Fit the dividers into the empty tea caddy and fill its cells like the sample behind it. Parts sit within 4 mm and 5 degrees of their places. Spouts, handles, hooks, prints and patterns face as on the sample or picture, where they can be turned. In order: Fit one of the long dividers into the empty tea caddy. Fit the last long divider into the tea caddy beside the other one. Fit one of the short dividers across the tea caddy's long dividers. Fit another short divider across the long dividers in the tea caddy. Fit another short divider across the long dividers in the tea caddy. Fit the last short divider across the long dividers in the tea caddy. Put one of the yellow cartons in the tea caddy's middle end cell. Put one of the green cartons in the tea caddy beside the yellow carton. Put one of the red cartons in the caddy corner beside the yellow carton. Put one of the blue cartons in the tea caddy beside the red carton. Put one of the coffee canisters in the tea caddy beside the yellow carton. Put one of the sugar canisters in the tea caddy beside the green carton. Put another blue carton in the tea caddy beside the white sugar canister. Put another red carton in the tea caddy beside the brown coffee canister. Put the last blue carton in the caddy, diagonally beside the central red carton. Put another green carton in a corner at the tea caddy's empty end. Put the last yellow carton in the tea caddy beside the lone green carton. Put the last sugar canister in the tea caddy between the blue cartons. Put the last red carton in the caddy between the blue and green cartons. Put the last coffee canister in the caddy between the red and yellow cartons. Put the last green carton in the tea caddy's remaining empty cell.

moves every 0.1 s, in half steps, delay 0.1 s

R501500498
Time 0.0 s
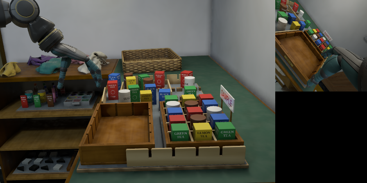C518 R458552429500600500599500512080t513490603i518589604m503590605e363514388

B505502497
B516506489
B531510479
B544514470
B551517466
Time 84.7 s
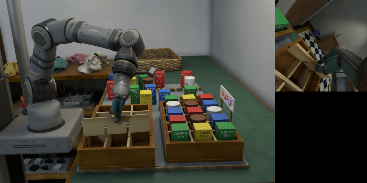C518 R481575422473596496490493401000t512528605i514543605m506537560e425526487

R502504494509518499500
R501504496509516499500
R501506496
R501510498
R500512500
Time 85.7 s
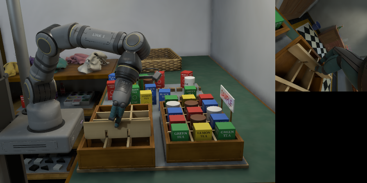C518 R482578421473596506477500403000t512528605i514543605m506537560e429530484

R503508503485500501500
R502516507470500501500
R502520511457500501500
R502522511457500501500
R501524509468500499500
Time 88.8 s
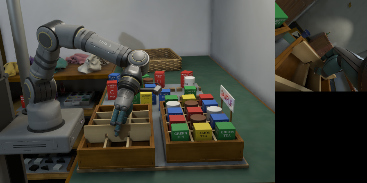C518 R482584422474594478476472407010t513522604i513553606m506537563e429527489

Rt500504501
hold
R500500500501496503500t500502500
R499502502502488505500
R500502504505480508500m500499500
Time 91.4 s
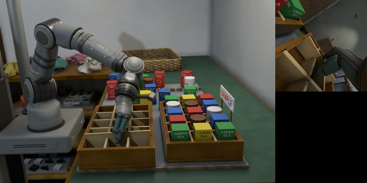C518 R482590422472593477495474403008t513524605i513554606m505537563e427525489

hold
R501516498
R501522498
R501526498
R499520497m499500502
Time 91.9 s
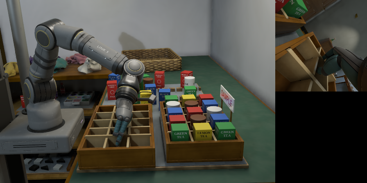C518 R482592422472593477495474403009t513524605i513554606m505537563e427526489

R499518497
R499518497m500500501
hold
hold
Rm500499503
hold
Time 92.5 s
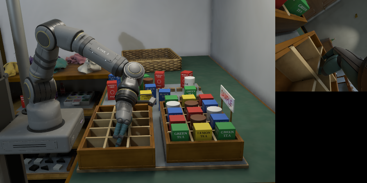C518 R482593422472593476495474404009t513524605i513554606m505537561e428526489

hold
R504500501m500499504
R505484504t500498500i500502500
R507454509t500493500i500507500m500499504
R508426518503500499500t500487500i500513500
R511420543504498495500t500485500i500515500m500500499e478476524
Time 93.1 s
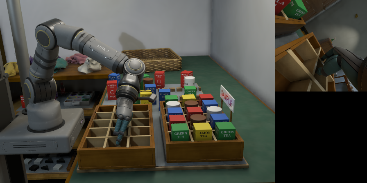C518 R483589423472593477495475403013t513521605i513558606m505536565e428526489

R517432568507498494500m500500499
R524456595510496491500m500501498
R529476614512496490500
R532490624513494488500
R532494628513494488500
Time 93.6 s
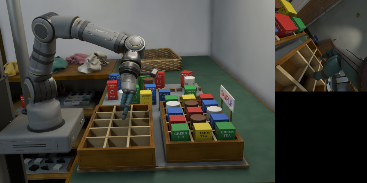C518 R487578440478596482496481402033t513508605i513571606m505536563e423521496

R532494628513494488500
R532494628513496488500
R530494627513496488500
R530496627513494488500
R531496625513494488500
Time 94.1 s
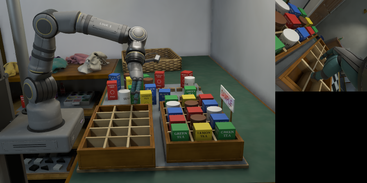C518 R495577468488599490499490401034t513507605i513571606m505537563e422518504

R531496625513494488500e508500512
R531498621513496488500e512504507
R528500611511496487500
R523506586508496490500
R516510560507496494500
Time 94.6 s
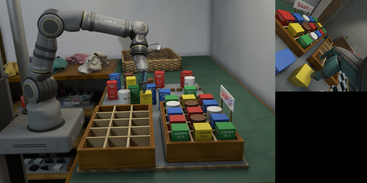C518 R502577494498600498502498400034t513507605i513571606m505537563e423518508

R508510529
hold
hold
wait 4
R500500496
hold
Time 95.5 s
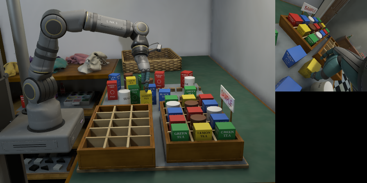C518 R504578500499600500503500400034t513507605i513571606m505537563e425519508

hold
hold
hold
R500510500
R500522500t500502500i500498500
R502532501500502500500t500504500i500496500
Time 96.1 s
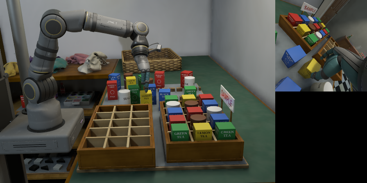C518 R504578500499600500503500400034t513507605i513571606m505537563e425518508

R502532501
R500524500t500504500i500496500
Rt500504500i500495500
Rt500504500i500495500
Rt500504500i500494500
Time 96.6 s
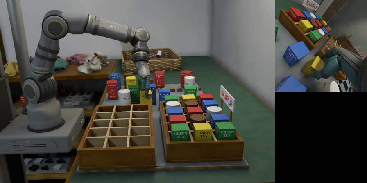C518 R504584500499600500503500400026t513512605i513566606m505537563e426519508

Rt500502499i500497499
R500498500t500507499i500493499m500500498
R500488500m500500497
R501472498t500508499i501493499
R494450489i501493499m500500497
R485434477500502500500m500500497
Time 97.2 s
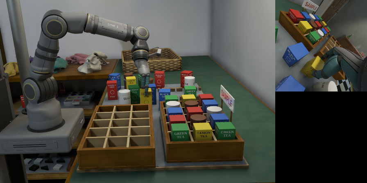C518 R504581500500600500503500400024t513513604i513563605m505537560e426519508

R466426455
R452430435500504500500
R438444416500506500500m500500497
R433462408500506500500
R433482408500506500500
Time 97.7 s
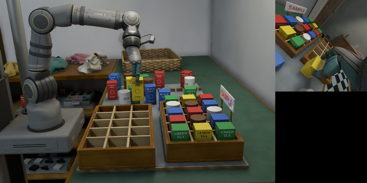C518 R494567488500600501500501400024t513513604i513563605m505537556e415515512

R439498414
R454510435500504500500
R471516459
R484512479
R495508492
